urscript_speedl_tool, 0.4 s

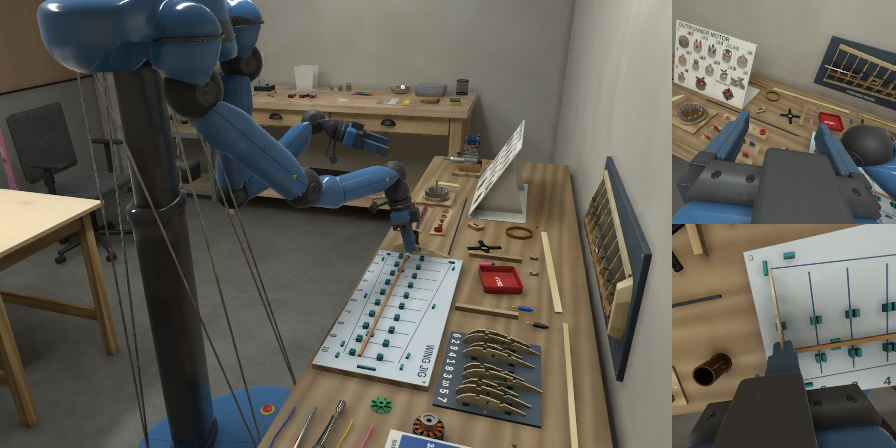R 203 696 1436, 24 97 -9, -32 0 -95, 3. L 135 442 1609, 94 34 -5, -6 0 -100, 94. Base. Camera 752, -1 40 92, 100 2 0

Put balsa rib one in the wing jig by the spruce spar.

speedl(in_tool([-0.005, 0.001, 0.033, 0.00, 0.00, 0.00]), a=5) # right
rq_move(255) # right
speedl(in_tool([0.000, 0.000, 0.000, 0.00, 0.00, 0.00]), a=5) # left
rq_move(0) # left
set_base([0.000, 0.000, 0.000])
